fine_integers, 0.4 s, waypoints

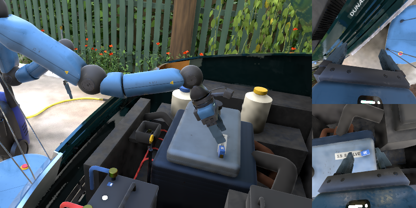R 704 -630 507, 41 -38 -83, -67 -74 0, 64. L 388 -4 440, 22 -21 -95, -96 15 -25, 94. Camera 131 -1166 978, 45 77 -45, 88 -47 7
70419,-63025,50679,26255,-10194,8063,6400,38819,-393,43973,-19754,23526,-4671,9400

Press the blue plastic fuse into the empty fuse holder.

70439,-63034,48805,26260,-10195,8049,6400,38827,-387,42088,-19753,23528,-4666,9400
